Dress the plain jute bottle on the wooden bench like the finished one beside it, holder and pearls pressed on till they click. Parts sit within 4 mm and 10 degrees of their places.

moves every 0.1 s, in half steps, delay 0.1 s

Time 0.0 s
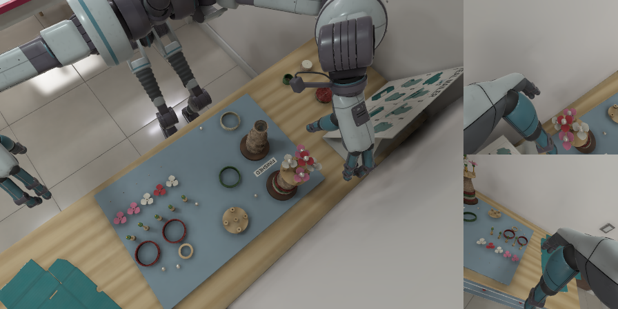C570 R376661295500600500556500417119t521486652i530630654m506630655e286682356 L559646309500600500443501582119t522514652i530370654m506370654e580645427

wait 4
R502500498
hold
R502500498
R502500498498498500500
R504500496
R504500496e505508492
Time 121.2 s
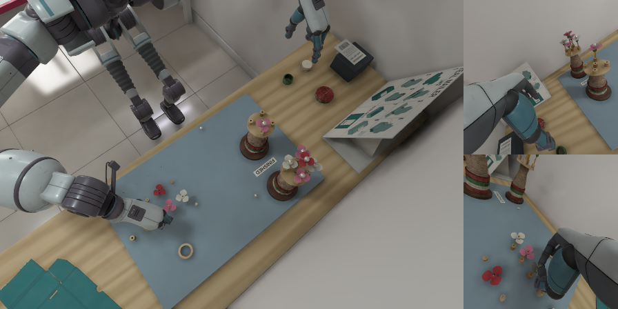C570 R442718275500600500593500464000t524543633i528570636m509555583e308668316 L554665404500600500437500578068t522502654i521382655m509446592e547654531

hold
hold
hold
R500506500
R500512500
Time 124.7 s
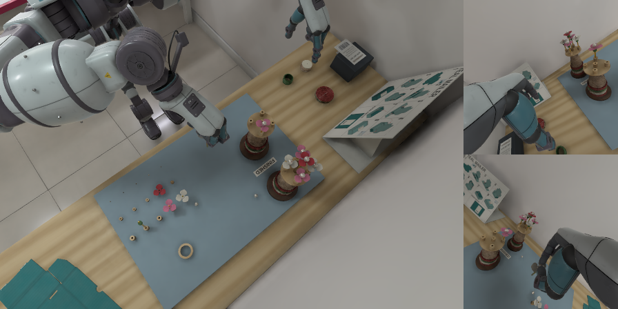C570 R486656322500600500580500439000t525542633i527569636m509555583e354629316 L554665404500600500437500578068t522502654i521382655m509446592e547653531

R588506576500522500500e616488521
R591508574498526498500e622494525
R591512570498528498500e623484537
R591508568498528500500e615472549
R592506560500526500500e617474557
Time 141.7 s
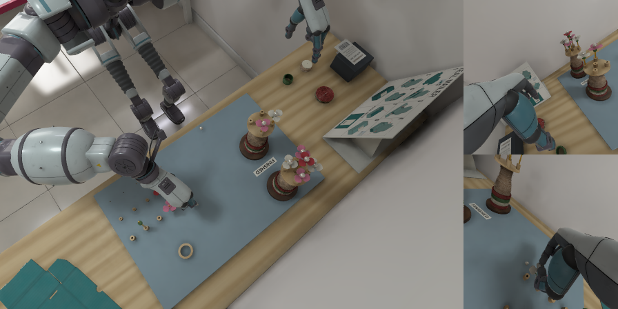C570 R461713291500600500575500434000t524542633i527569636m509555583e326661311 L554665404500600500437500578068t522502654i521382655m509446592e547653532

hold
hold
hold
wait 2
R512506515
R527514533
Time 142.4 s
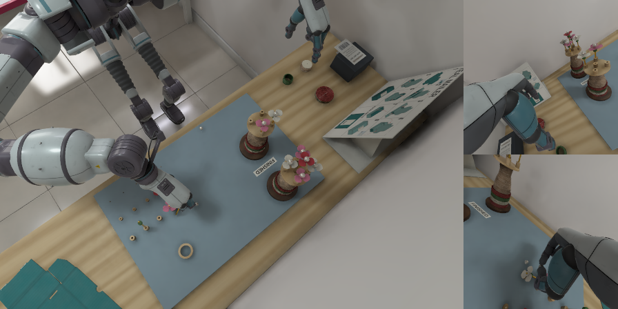C570 R461714290500600500575500434000t524542633i527569636m509555583e325661311 L555665404500600500437500578068t522502654i521382655m509446592e547653532

R539536548
R541558549e541516490
R537576546e543522491
R532576542e539526492
R526560535e529520495
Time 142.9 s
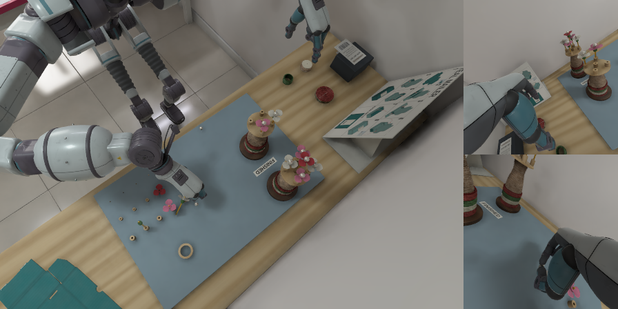C570 R469724300500600500575500434000t524542633i527569636m509555583e334664309 L555665404500600500437500578068t522502654i521382655m509446592e547654531

R518542524
R509522513
hold
hold
hold
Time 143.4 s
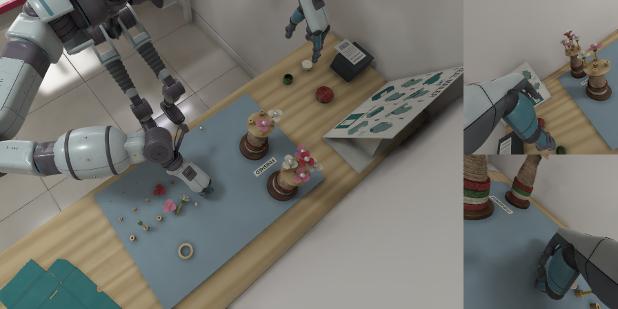C570 R473734306500600500575500434000t524542633i527569636m509555583e339668309 L555665404500600500437500578068t522502654i521382655m509446592e547653532

hold
R500500500
R500504500
R500506500
R500506500
R500504500
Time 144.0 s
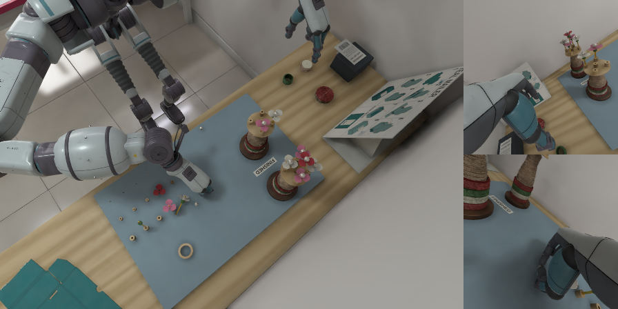C570 R473735306500600500575500434000t524542633i527569636m509555583e339668309 L555665404500600500437500578068t522502654i521382655m509446592e547653532

R500504500
R500506500
hold
R500506500
R500500500
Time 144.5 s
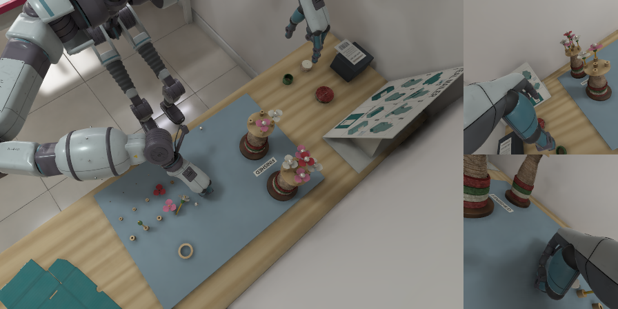C570 R473736306500600500575500434000t524542633i527569636m509555583e339669309 L554665404500600500437500578068t522502654i521382655m509446592e547653532

hold
hold
hold
hold
hold
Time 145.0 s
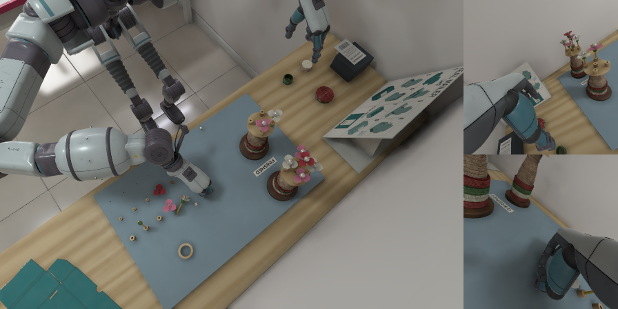C570 R473736306500600500575500434000t524542633i527569636m509555583e339669309 L555665404500600500437500578068t522502654i521382655m509446592e547653532

Rt501502499i500498499
Rt500501500i500499500
Rt500499500i500501500
hold
Rt500498500i500502500
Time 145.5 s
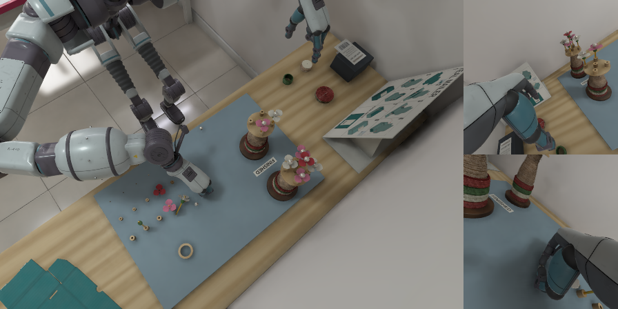C570 R473736306500600500575500434000t524542633i527569636m509555583e339669309 L554665404500600500437500578068t522502654i521382655m509446592e547653532

Rt500498500
Rt500496500i499506500m500500502
Rt500493500i499509499m500500506
Rt500493501i499510500m500500507
Rt500496500i499506500m500500506
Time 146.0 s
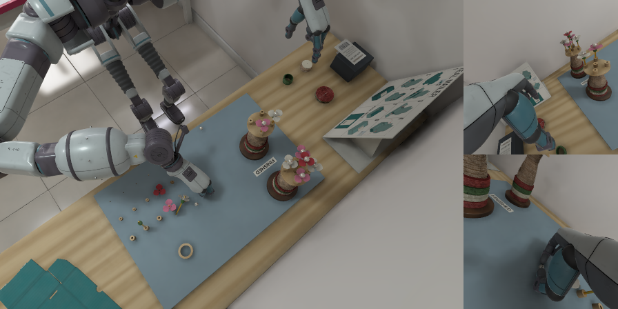C570 R473736306500600500575500434008t524537633i526576636m509554586e339669309 L554665404500600500437500578068t522502654i521382655m509446592e547653532

Rt501500500m500500504
hold
Rt500501500
hold
R498502500
R496504500
R498506500
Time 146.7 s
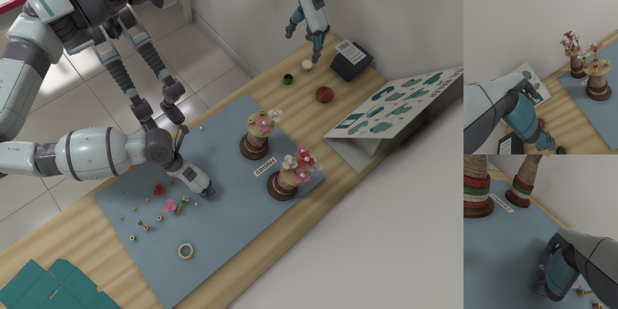C570 R473736306500600500575500434013t524534633i526582636m509554592e339669309 L555665404500600500437500578068t522502654i521382655m509446592e547653532

R500506500m500500501
R500500500
hold
hold
hold
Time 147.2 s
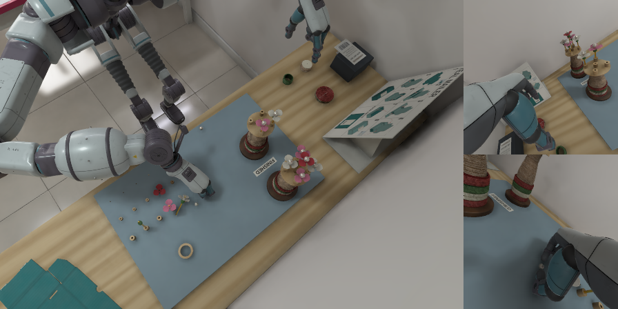C570 R473736306500600500575500434013t524534633i526582635m509554593e338669309 L555665404500600500437500578068t522502654i521382655m509446592e547653532

hold
hold
R500498502t500501500i500498500
R498496504t500505500i501495500
Ri501495500
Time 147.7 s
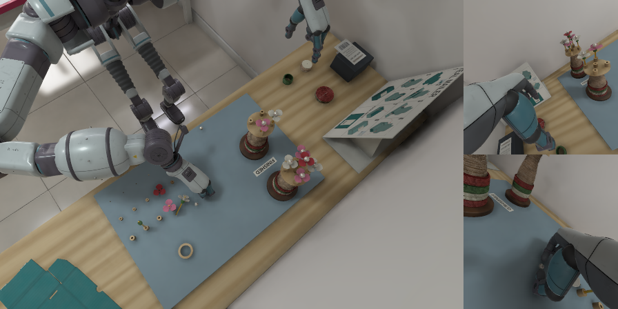C570 R473736306500600500575500434013t524534633i526581636m509554593e338669309 L555665404500600500437500578068t522502654i521382655m509446592e547653532

Ri501495500
Ri500495500
Rt500501500i500495500
Rt500502500i501495500
Rt500504500i501495500
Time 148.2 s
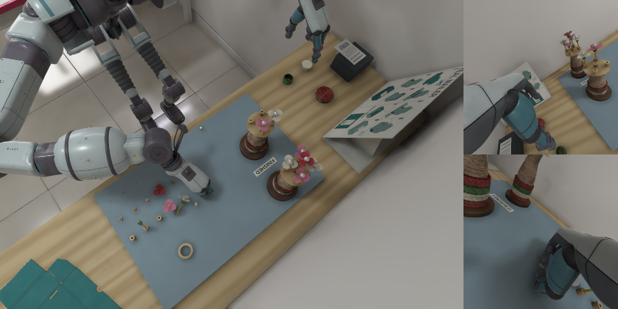C570 R472736306500600500575500434004t524540633i527573636m509554593e338669309 L555665404500600500437500578068t522502654i521382655m509446592e547653532

Rt500504500i501495500
Rt500505500i500495500
Rt500501499i500498499m500500499
Rt500502498i500498497m500499496
hold
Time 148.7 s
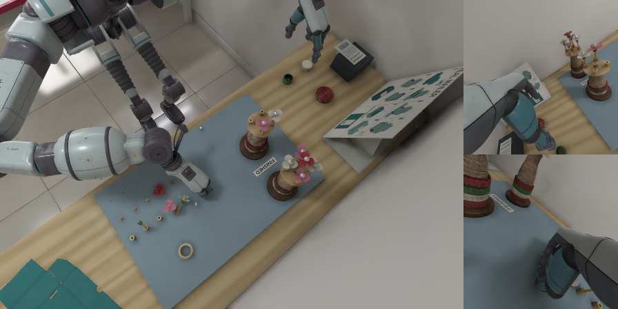C570 R472736306500600500575500434000t524542634i527569637m509554593e338669309 L554665404500600500437500578068t522502654i521382655m509446592e547653532

Rm500500496
R500492500m500500496
R500482500
R496460496m500500496
R489442489
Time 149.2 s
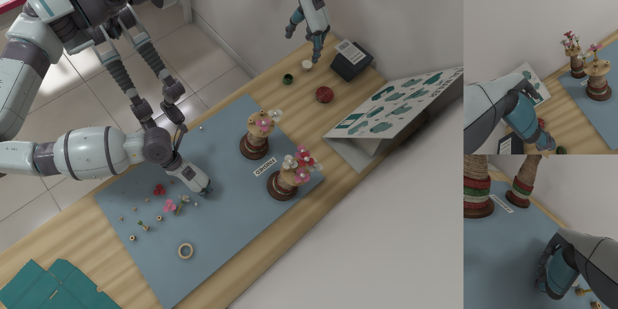C570 R472734306500600500575500434000t524542633i527569635m509554587e338669309 L555665404500600500437500578068t522502654i521382655m509446592e547653532

R479422476e473468505
R466412462e461464508
R452418444e444464512
R441434433
R432460424
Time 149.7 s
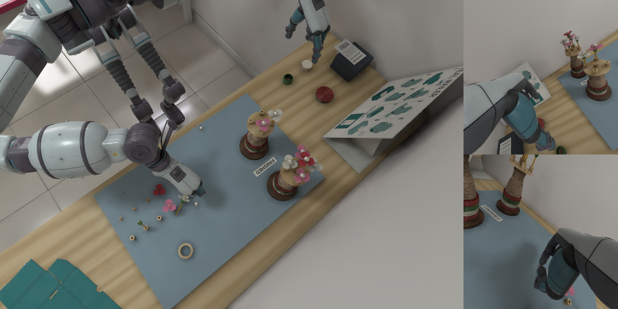C570 R466716299500600500575500434000t524542633i527569635m509554584e330661310 L555665404500600500437500578068t522502654i521382655m509446592e547653532

R432486424502502500500
R446506438
R464518460e469504509
R484514480e485500504
R495504493
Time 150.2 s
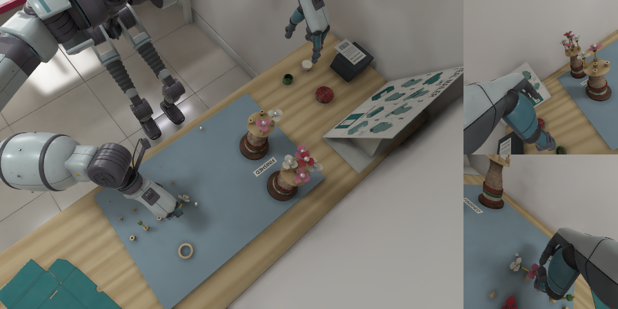C570 R451713283500600501575500434000t524542633i527569635m509554584e317662314 L554665404500600500437500578068t522502654i521382655m509446592e547653532

hold
hold
hold
R503510512
R504516523
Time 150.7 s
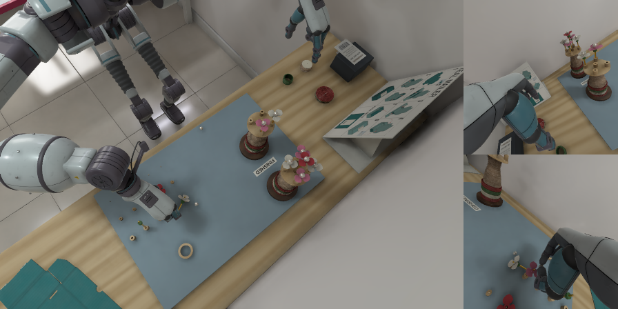C570 R450713282500600500575500434000t524542633i527569635m509554584e316662314 L554665404500600500437500578068t522502654i521382655m509446592e547653532

R504518517
R502512502
R503510494
R501510492
R503510492
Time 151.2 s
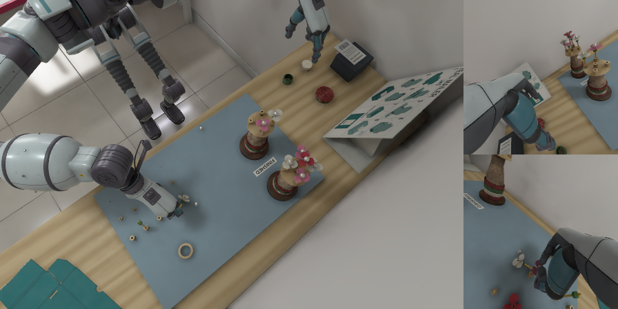C570 R451717284500600500575500434000t524542633i527569635m509554584e316663314 L554665404500600500437500578068t522502654i521382655m509446592e547653532

R501510492
hold
hold
R500500500
hold
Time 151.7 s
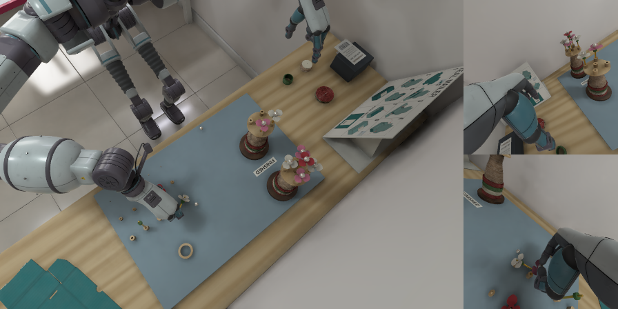C570 R451718283500600500575500434000t524542633i527569635m509554584e317664313 L554665404500600500437500578068t522502654i521382655m509446592e547653532

hold
R500506500
R500512502
R500516504
R500518502
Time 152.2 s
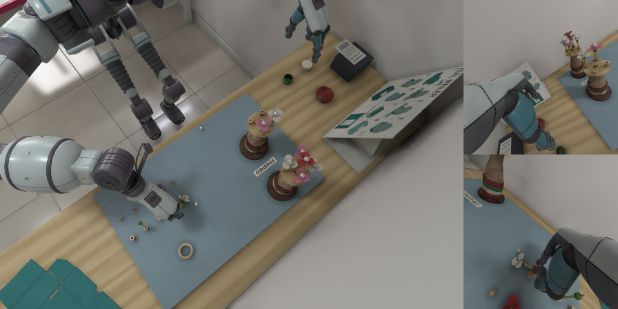C570 R451719283500600500575500434000t524542632i527569635m509554584e317665313 L554665404500600500437500578068t522502654i521382655m509446592e547653532

hold
hold
hold
R498502500
R498490500
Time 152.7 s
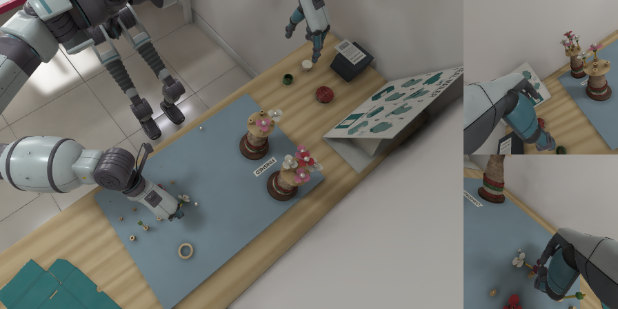C570 R452720283500600500575500434000t524542632i527569634m509554584e317665313 L554665404500600500437500578068t522502654i521382655m509446592e547653532

R500472500
R502452500500498500500e504478500
R509436507500494500500e506468501
R518426518500488500500
R531414530500480500500
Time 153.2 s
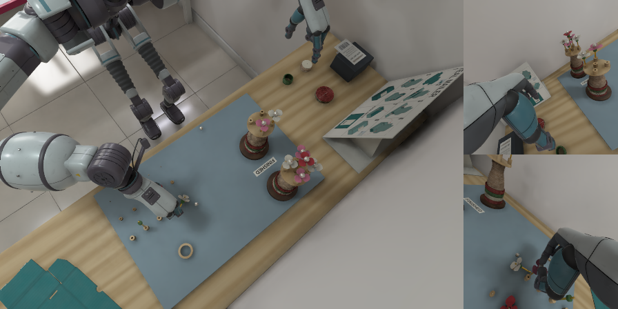C570 R452710284500600500577500436000t524542633i527569635m509554584e317662314 L554665404500600500437500578068t522502654i521382655m509446592e547653532

R540412541500474500500
R548406543500472500500e541464494
R549404546500472500500e547458495
R549402546500472500500e551460495
R549404548500472500500e555462496
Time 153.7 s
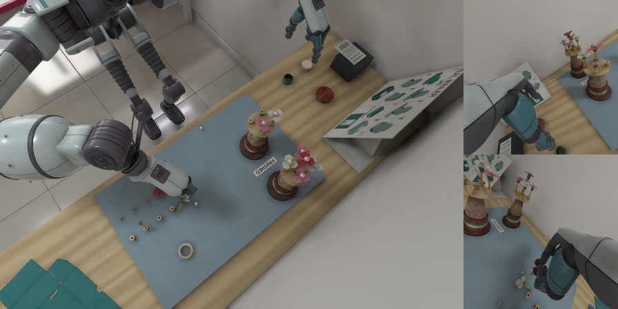C570 R463686295500600500589500455000t524542633i527569635m509554584e325653312 L555665404500600500437500578068t522502654i521382655m509446592e547653532

R549408548500472500500e557460498
R553414550500474500500e563462499
R562426557500474500500e570466500
R569434566500472500500e580468501
R575452572500472500500e582472503
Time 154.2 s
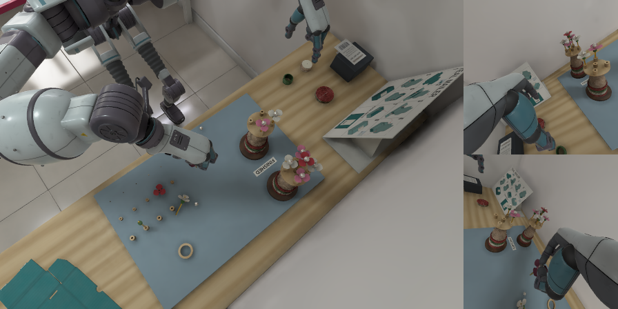C570 R477664308500600500597500477000t524542633i527569635m509554584e341643312 L554665404500600500437500578068t522502654i521382655m509446592e547653532

R578464575500472500500e584476505
R582480577502472500500e590486506
R584490580502472500500e588492508
R584500580500474500500e589498510
R584500580500472500500e591498514
